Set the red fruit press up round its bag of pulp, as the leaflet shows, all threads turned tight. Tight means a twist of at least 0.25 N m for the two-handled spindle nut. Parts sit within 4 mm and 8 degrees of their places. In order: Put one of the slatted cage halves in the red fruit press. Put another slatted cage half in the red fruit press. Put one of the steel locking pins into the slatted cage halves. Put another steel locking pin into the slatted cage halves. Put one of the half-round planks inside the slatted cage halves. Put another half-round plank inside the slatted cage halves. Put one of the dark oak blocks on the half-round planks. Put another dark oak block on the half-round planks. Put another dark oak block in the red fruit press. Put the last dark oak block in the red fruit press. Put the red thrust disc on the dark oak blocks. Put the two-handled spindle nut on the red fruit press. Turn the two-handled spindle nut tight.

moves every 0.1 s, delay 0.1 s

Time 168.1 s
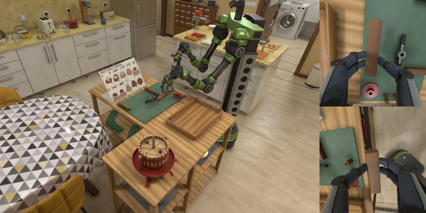C537 R546726717485599493566515574022t500482644i512520646m488520646e621737753 L518729614480597488426493567021t500517644i512479646m488479646e608727634

R517493508 L539482547505500498500
R510496505500500500500 L538483545505500498500
L535483542505500498500t500476489i500523491m500522491
L530485536505500499500
L525488529504500499500
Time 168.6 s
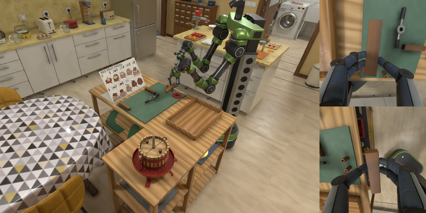C537 R550724719484598493566516574022t500482644i512520646m488520646e623738754 L534722633482598495426489566021t500518644i512479646m488479646e614732641

Rt500524489 L518492522
L513494515502500499500
L507496508
hold
hold
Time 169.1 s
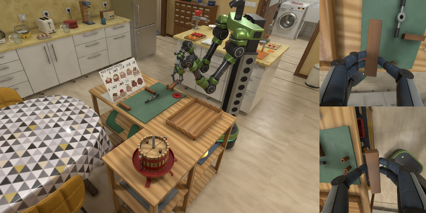C537 R550724719484599493566515574022t500482644i512520646m488520646e623738754 L540720639483598498425488566021t500518644i512479646m488479646e615733643

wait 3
L501499500
hold
hold
B499501500
B496504499
B490510499
B485515498
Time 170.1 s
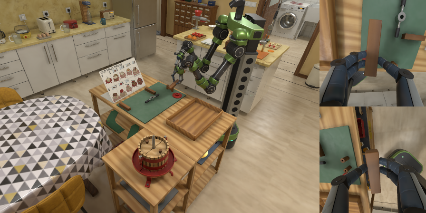C537 R551724718484599493566516574022t500482644i512520646m488520646e625738752 L540720638483599498426489566021t500518644i512479646m488479646e617733641

B480520498
B475525498
B470530497
Lt500477490i500523490m500523491 B467534496
R501499499 B463537496
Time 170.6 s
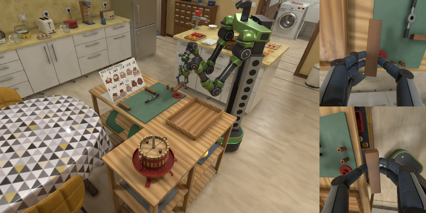C537 R565724707484599493567516573022t500482644i512520646m488520646e639738739 L553720627483599498426488566021t500518644i512479646m488479646e631733628

B459541495
Rt500523490i500477491m500477491 B456544495
B454547495
B451549495
B449551494
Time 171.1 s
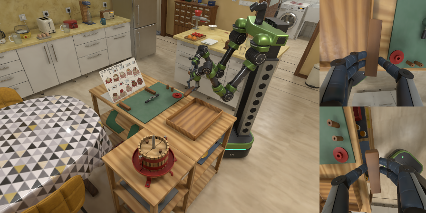C537 R588724687484599494568516572022t500481644i512520646m488520646e664738717 L575720607483598498427488568021t500518645i512479646m488479646e654733606

B449552494
B448552494
B448552494
B448552494
B449551494
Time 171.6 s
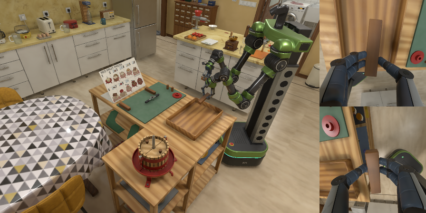C537 R616724662484599494569516570022t500481644i512520646m488520646e693738690 L601720582483598499429488569021t500518645i512479646m488479646e680733580

B450550495
B453548495
B455546495
B458542495
B461539496
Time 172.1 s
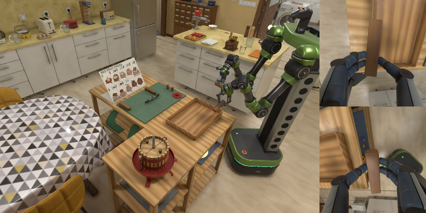C537 R641724638484599495571515569022t500481644i512520646m488520646e718738666 L625720559483598499430488571021t500518645i512479646m488479646e703733556

B465535496
B469531496
B473527497
B478522498
B483517498
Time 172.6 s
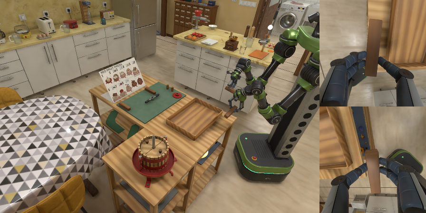C537 R658724622484599495572515568022t500481644i512520646m488520646e734738650 L641720543483598500431488572021t500518645i512479646m488479646e717733540

B488512498
B493507499
hold
hold
hold
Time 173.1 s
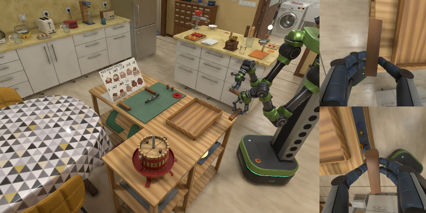C537 R662724618484599495572515568022t500481644i512520646m488520646e737738646 L645720539483598500431488572021t500518645i512479646m488479646e720733537

hold
hold
hold
hold
hold
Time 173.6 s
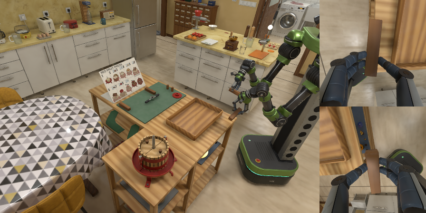C537 R662724618484599495572516568022t500481644i512520646m488520646e737738646 L645720539483598500431488572021t500518645i512479646m488479646e720733537

hold
B501504499
B504512498
B508522496
B512531494
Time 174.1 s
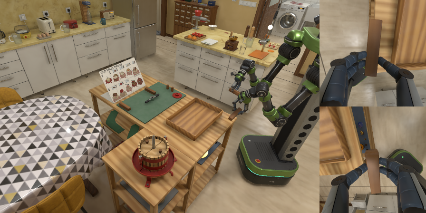C537 R661724616484598494572516567022t500481644i512520646m488520646e736738642 L643719538482598499432488572021t500518645i512479646m488479646e718733532

B515540492
B518548491
Rt500522491i500477490m500477490 B520555490
B522559488
B523562487
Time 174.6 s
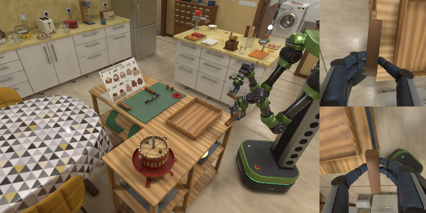C537 R651724596484599495574516565022t500481645i512520646m488520646e726738619 L631720518483598500434488574021t500518645i512479646m488479646e705733510

B524564488
B524565488
B524564488
Lt500477491m500523490 B523561488
B521556489
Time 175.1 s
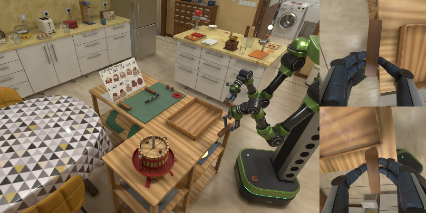C537 R636724569483599496577515562022t500481645i512519646m488520646e712738588 L612720492483598501438488577021t500518645i512479646m488479646e686733480

B519550490
B516543492
B513534493
Lt500475489m500521491 B509525495
B505516497
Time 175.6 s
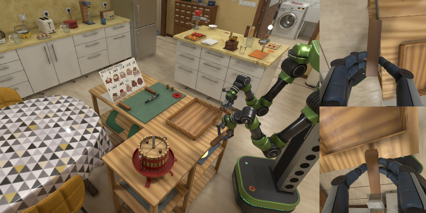C537 R625724551483599497579515559022t500481645i512519646m488520646e703738570 L599720475483599502440488579022t500519646i512480645m488480645e673733463

B502507499
B502505499
B504511499
B507520499
B509528499
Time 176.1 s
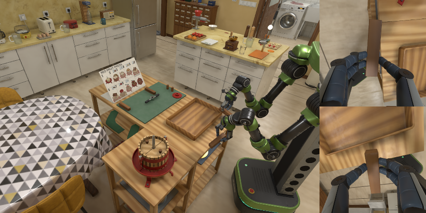C537 R623724548483598496580516559022t500481645i512519646m488520646e700738565 L597719472483598501441489580022t500519646i512480645m488480645e670733458

B512536498
B514543497
B517548497
B518553497
B520558497
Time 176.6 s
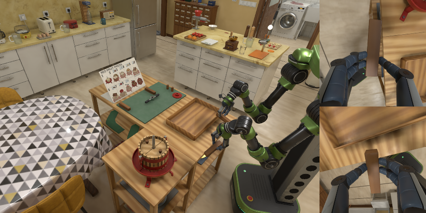C537 R612724528483599497580516558022t500481645i512519646m488520646e689738543 L585720452483598502441488580022t500519646i512480645m488480645e658733437

B521562496
B522565496
B523568496
B523569496
B523568496
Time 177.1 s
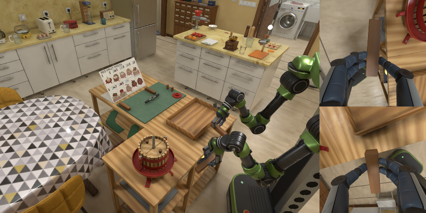C537 R595724498483599497581516557022t500481645i512519646m488520646e672738512 L567720422483598502442488581022t500519646i512480645m488480645e639733406

B523567496
B523566496
B522564496
B520560496
B518555497
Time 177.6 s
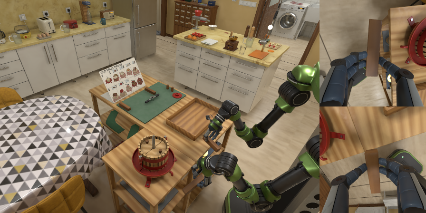C537 R579724470483599497582515556022t500481645i512519646m488520646e657738487 L549720395483598502443488582022t500519646i512480645m488480645e624733381

B517549497
B515543497
B512537497
B510530498
B508522499
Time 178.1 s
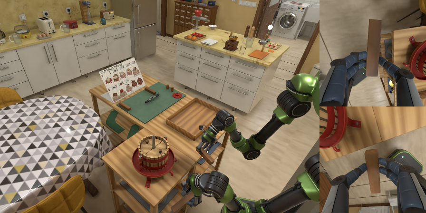C537 R565724447483599498582515555022t500481645i512519646m488520646e643738462 L534720373483599503445488582022t500519646i512480645m488480645e608733356

B505514500
hold
hold
hold
hold
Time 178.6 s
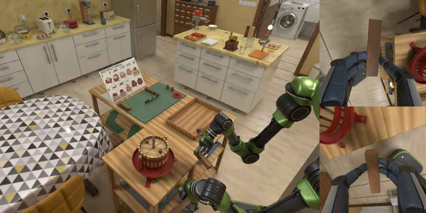C537 R562724443483599498582515555022t500481645i512519646m488520646e641738459 L531720368483598503445488582022t500519646i512480645m488480645e606733353

hold
Lt500474488i500521492m500520492
hold
hold
hold
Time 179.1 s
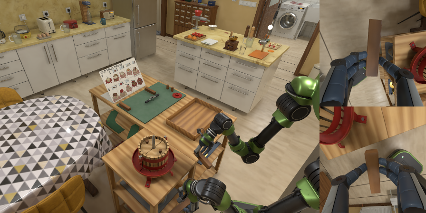C537 R562724443483599498582515555022t500481645i512519646m488520646e641738458 L531720368483598503445488582022t500519645i512480646m488480645e606733353

R498494509500499500500
R495488518500499499500
R491481529501498498500
R489478536501497498500
R487473543501497500500
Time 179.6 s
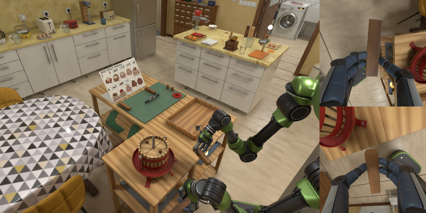C537 R560720450484599498582514556022t500481645i512519646m488520646e634735462 L531720368483598503445488582022t500519645i512480646m488480645e606733353

R485471548501497502500
R482470550502497504500
R477472549503496504500
R468476545503495502500
R459482539503495498500
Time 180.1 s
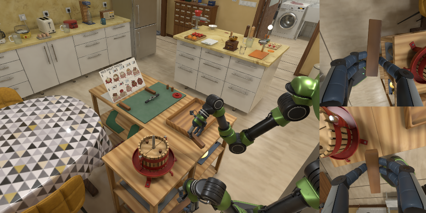C537 R551708471481598500578515561022t500481645i512519646m488520646e620726473 L532720369483598503445488582022t500519645i512480646m488480645e606733353

R451489531502495493500
R445494522501495489500
R442499509501495488500
R440502498501495490500
R442505485501495493500
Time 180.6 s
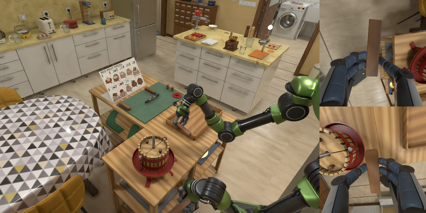C537 R528705482495600500574504567022t500481645i512519646m488520646e602708479 L531720369483598502445488582022t500519645i512480646m488480645e606733353

R445506477501495495500
R449507471501496497500
R454506471501496498500
R462506473501497499500
R469505477501497499500
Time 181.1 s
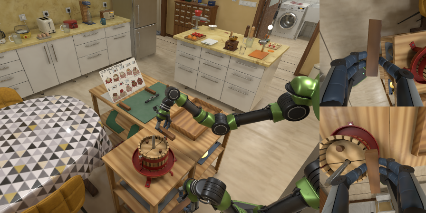C537 R505708472503600501569497572022t500481645i512519646m488519646e590690473 L531720369483598502445488582022t500519645i512480646m488480645e606733353

R478504483
R486502488500499500500
R494501493
R498500497
hold
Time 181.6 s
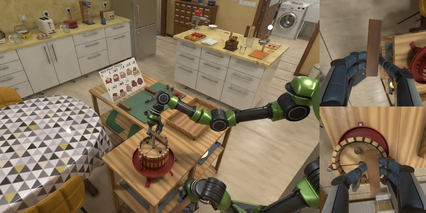C537 R496709466505600502568495574022t500481645i512519646m488519646e587683470 L531720368483598503445488582022t500519645i512480646m488480645e606733353

hold
hold
R500504498
R497509497500499500500
R496513496
R496514496
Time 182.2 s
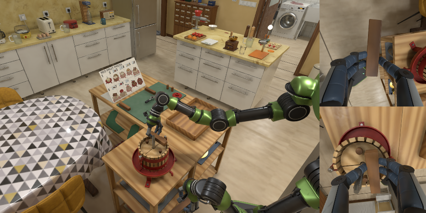C537 R495711466504600502567495574022t500481645i512519646m488519646e586682470 L532720369483598503445488582022t500519645i512480646m488480645e606733353

R499514497
R501513498
R502511500
R501510500
R501509500
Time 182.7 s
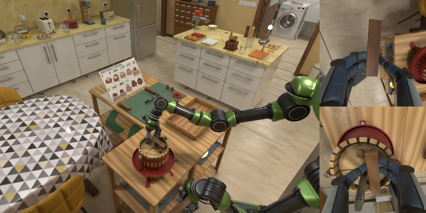C537 R494718465504600502567495574022t500481645i512519646m488519646e587684469 L531720369483598503445488582022t500519645i512480646m488480645e606733353

R501507500
hold
hold
hold
hold
R502500500
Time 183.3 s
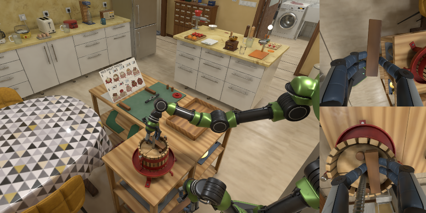C537 R494720464504600502567496574022t500481645i512519646m488519646e587685469 L532720369483598503445488582022t500519645i512480646m488480645e606733353

hold
R502501500
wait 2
R504501501
R505501502
hold
R503501502500501500500
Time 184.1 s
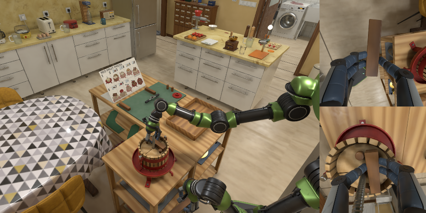C537 R495720465504600502567496574022t500481645i512519646m488519646e588686469 L532720368483598503445488582022t500519645i512480646m488480645e606733353

hold
hold
R502501501500500500500
hold
hold
Rt500518493i500483494m500483494 L498495507500504501500
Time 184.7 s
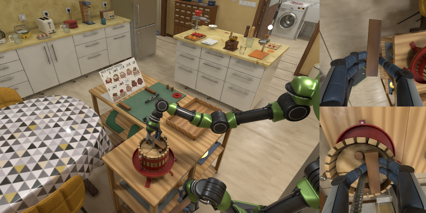C537 R495720465503600502567497574022t500481645i512519646m488519646e588687469 L532720368483598503445488582022t500519645i512480646m488480645e606733353

Rt500506498i500494498m500494498 L494491514500508501500
Rt500499500i500501500m500501500 L490487523499512502500
R502500501t500498500i500502500m500502500 L487485528499515503500
R502495501t500497500i500503500m500503500 L485482533499518505500
R502488500i500503500m500503500 L484481536499520506500
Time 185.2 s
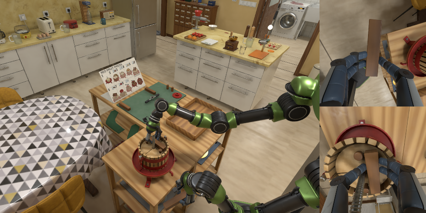C537 R495720465504600502567496574027t500477645i512522646m488522646e588687469 L527715378480598505461488591022t500519645i512480646m488480645e599729356

R501481500 L483482539499521506500
R501478500t500498500m500501500 L481484541499521505500
R502473501i500501500m500501500 L480486544499521505500
R503470505t500498500i500501500 L479489546498521504500
R506472519 L478492548498521504500
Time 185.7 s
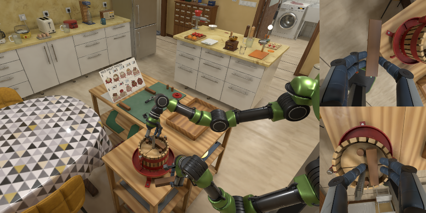C537 R495710465504600502567496574032t500475645i512524646m488524646e586683470 L518708397475596510493488599022t500519645i512480646m488480645e589721364

R509479535 L477495549497521503500
R512489547 L477497549497521503500
R513495551 L477499549497521503500t500474487i500520492m500519493
R513498546 L478500547497522504500
R511499538 L479500544497522505500
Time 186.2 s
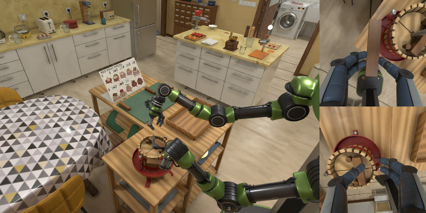C537 R499705484504600502567496574033t500474645i512524646m488524646e588682480 L507708419475596513526494596021t500519645i512480646m488480646e580710375

R508499526 L480501542497521505500
R506499518 L481501540498521506500
L482501537498520506500
L484501533498518506500
R502499500 L487501528498515505500
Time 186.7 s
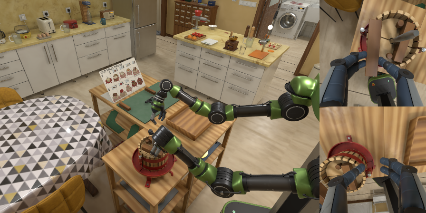C537 R501705492504600502567496574033t500474645i512524646m488524646e589682484 L498709437473595517555501583021t500519645i512480646m488480646e574697384

L490501522498512504500
L493500516499509503500
R501499499 L496499510499506502500
L499499505
hold
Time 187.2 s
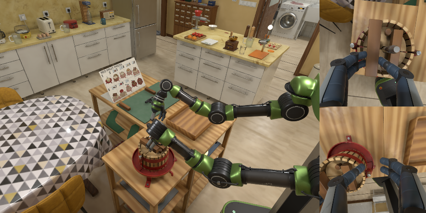C537 R501705492504600502567496574033t500474645i512524646m488524646e589682484 L494709444471594519566505575021t500519645i512480646m488480646e572689388

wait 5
R501498498 L501499498
L501499497
hold
hold
hold
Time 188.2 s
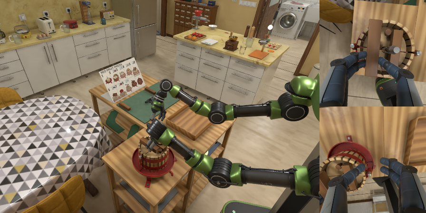C537 R501705492504600502567496574033t500474645i512524646m488524646e589681484 L494709444471594519566505575021t500519645i512480646m488480646e572690388

R502499499 L503508502502501500500
L505516504503502500500
L505520504503502500500
L503517502
L502514500
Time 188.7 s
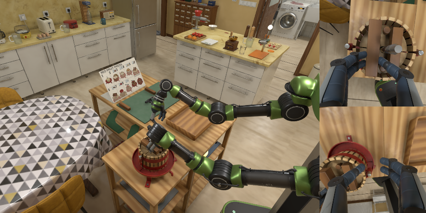C537 R501705492504600502567496574033t500474645i512524646m488524646e589682484 L495715445472593522567503574021t500519645i512480646m488480646e574693387

L502513499
L501510499
L501508499
L501505499
hold
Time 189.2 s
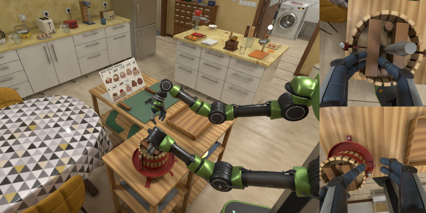C537 R501705492504600502567496574033t500474645i512524646m488524646e589682484 L495720445472593522567503574021t500519645i512480646m488480646e575695387

hold
hold
R497498501500499503500 Lt500487495i500511497m500511497
R491498503501497507500 Lt500501500i500501500m500501500
R485496506502495511500 Lt500502500i500499500m500499500
R481495508503494514500 L502498500t500502500i500498500m500498500
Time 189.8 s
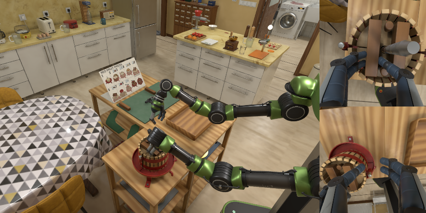C537 R500705492501600502567498575033t500474645i512524646m488524646e589682484 L495720445472593522567503574023t500519645i512479646m488479646e575695387

R477493511505493517500 L502493500t500502500i500497500m500497500
R474491513506492520500 L501486500t500502500
R473488513506492521500 L501481499
R475487513507491521500 L501478499t500503500i500500499
R479488514508490519500 L503473497500500499500t500503500i500500499
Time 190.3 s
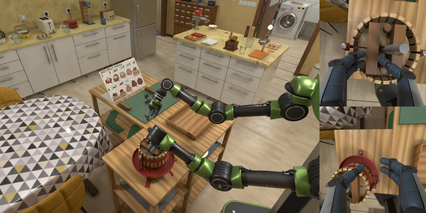C537 R487701498472596508556510583033t500474645i512524646m488524646e590683486 L495716445472593522567503574030t500523645i512475646m488476646e574693387

R485490516510488516500 L506469494501498499500i500499500
R493494518511486512500 L517479483501492497500i500499501
R500499520513484509500 L528494472502486496500
R504502521514483506500 L537509463502482494500
R505503521515483505500 L541515460503480493500
